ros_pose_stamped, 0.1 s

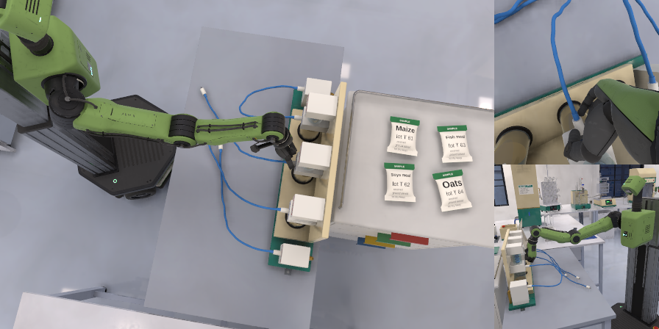R 693 -438 170, 31 -75 -59, 7 63 -77, 14, tips 18 26 106, 17 67 107, 6 43 73, -10 41 65. Base. Camera 488 -712 1533, 4 22 -97, 97 -23 -1
pose: {position: {x: 0.6935, y: -0.4380, z: 0.1701}, orientation: {x: -0.037, y: 0.890, z: -0.426, w: 0.155}}
gripper: {position: 0.0142}
thumb: {thumb_x: 0.0177, thumb_y: 0.0262, thumb_z: 0.1061}
index: {index_x: 0.0174, index_y: 0.0675, index_z: 0.1075}
middle: {middle_x: 0.0064, middle_y: 0.0434, middle_z: 0.0732}
ring: {ring_x: -0.0100, ring_y: 0.0405, ring_z: 0.0646}
base: {forward: 0.0000, left: 0.0000, turn_left: 0.000}

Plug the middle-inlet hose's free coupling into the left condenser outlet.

pose: {position: {x: 0.6837, y: -0.4217, z: 0.1820}, orientation: {x: -0.037, y: 0.891, z: -0.426, w: 0.156}}
thumb: {thumb_x: 0.0176, thumb_y: 0.0261, thumb_z: 0.1060}
index: {index_x: 0.0174, index_y: 0.0674, index_z: 0.1075}
middle: {middle_x: 0.0064, middle_y: 0.0435, middle_z: 0.0734}
ring: {ring_x: -0.0100, ring_y: 0.0402, ring_z: 0.0660}
